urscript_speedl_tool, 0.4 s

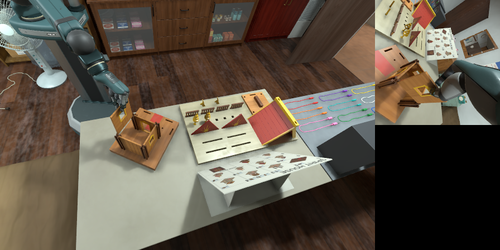R -216 526 407, -8 94 -33, 92 -5 -38, 0, tips 15 37 124, 16 54 126, 6 45 63. Base. Camera 1588, 7 84 54, 100 -8 0

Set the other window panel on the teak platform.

speedl(in_tool([0.009, 0.000, 0.026, 0.00, 0.00, 0.00]), a=5)
rq_move(255)
set_thumb([0.000, 0.000, 0.000])
set_index([0.000, 0.000, 0.000])
set_middle([0.000, 0.000, 0.000])
set_base([0.000, 0.000, 0.000])
